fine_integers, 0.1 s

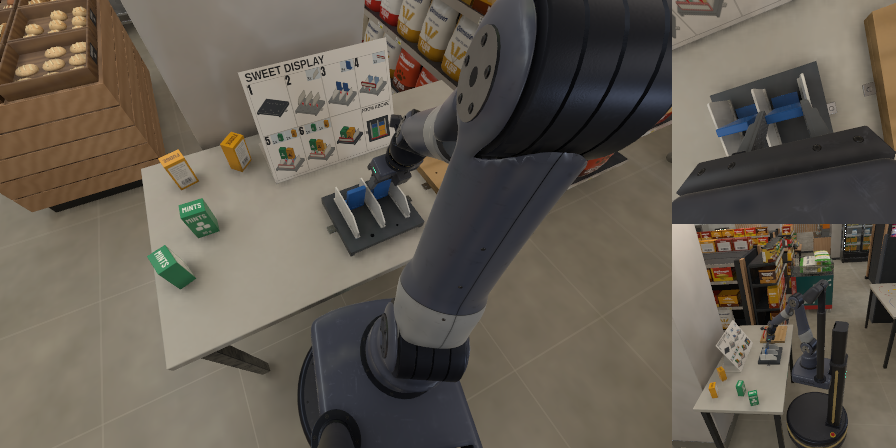R 457 -53 948, 32 9 -94, 26 -96 0, 49. Base. Head -9 58. Camera 8 142 1505, 52 -8 -85, -16 -99 0
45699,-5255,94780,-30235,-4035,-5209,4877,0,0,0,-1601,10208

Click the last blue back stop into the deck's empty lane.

45555,-5283,93787,-30324,-4070,-5188,3887,-2,3,1,-1621,10191
